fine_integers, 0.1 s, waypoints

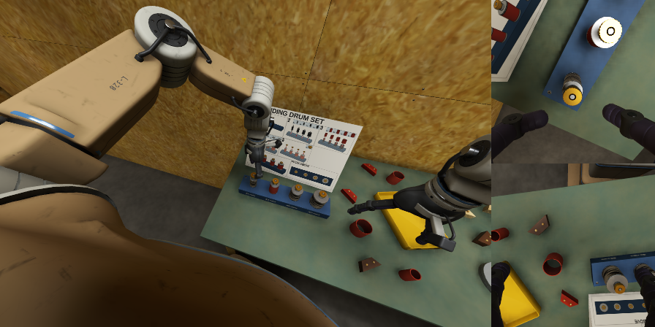R 356 -202 262, 0 0 -100, 0 100 0, 126, tips 0 -74 146, 0 74 147. L 430 183 153, 0 0 -100, -76 -64 0, 51, tips 0 37 138, 0 -31 131. Base. Head 28 51. Camera 84 35 664, 55 29 -78, 47 -88 0
35649,-20217,26181,-6,-31400,-15,12610,0,-7441,14611,0,7365,14673,43045,18261,15314,28467,-13230,-65,5148,0,3705,13760,0,-3103,13125,0,0,0,4876,8981

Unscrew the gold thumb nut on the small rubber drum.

35576,-20255,26216,-5,-31410,-14,12610,0,-7436,14613,0,7360,14675,43000,18275,14972,28452,-13334,-37,2563,0,2105,13460,0,-1503,12425,0,1,1,4811,8984
